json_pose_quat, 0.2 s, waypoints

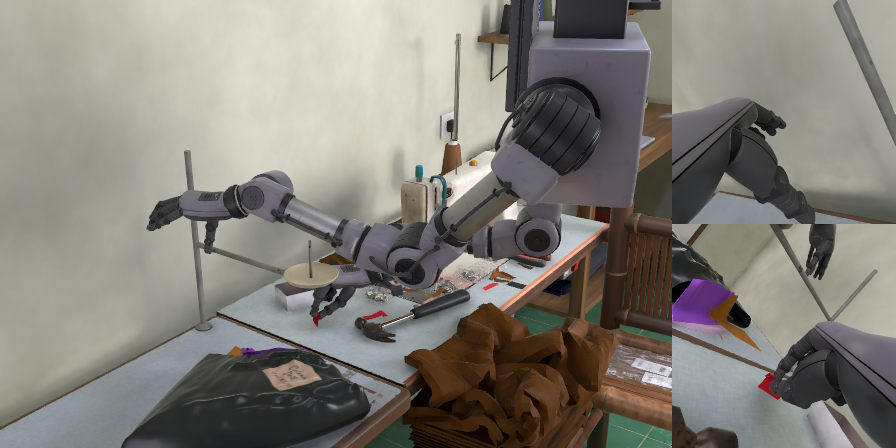R 527 -177 39, 54 28 -80, 65 46 60, 0, tips 20 42 123, 21 57 126, 5 40 64, -11 37 59, -27 36 55. L 744 21 291, 54 -5 -84, -83 -17 -53, 96, tips 15 12 123, 26 -105 124, 5 -106 125, -16 -106 122, -40 -102 103. Base. Camera 37 1404 901, 25 -90 -37, -97 -26 -3
{"right": {"position": [0.527, -0.177, 0.039], "rotation": [0.181, 0.448, 0.836, 0.262], "gripper": 0.000, "thumb": [0.020, 0.042, 0.123], "index": [0.021, 0.057, 0.126], "middle": [0.005, 0.040, 0.064], "ring": [-0.011, 0.037, 0.059], "little": [-0.027, 0.036, 0.055]}, "left": {"position": [0.744, 0.021, 0.291], "rotation": [0.166, -0.727, 0.624, -0.232], "gripper": 0.096, "thumb": [0.015, 0.012, 0.123], "index": [0.026, -0.105, 0.124], "middle": [0.005, -0.106, 0.125], "ring": [-0.016, -0.106, 0.122], "little": [-0.040, -0.102, 0.103]}, "base": [0.000, 0.000, 0.000]}

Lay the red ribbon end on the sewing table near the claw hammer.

{"right": {"position": [0.525, -0.173, 0.024], "rotation": [0.185, 0.445, 0.834, 0.268], "thumb": [0.020, 0.045, 0.123], "index": [0.021, 0.054, 0.125]}, "left": {"rotation": [0.167, -0.727, 0.624, -0.232]}}
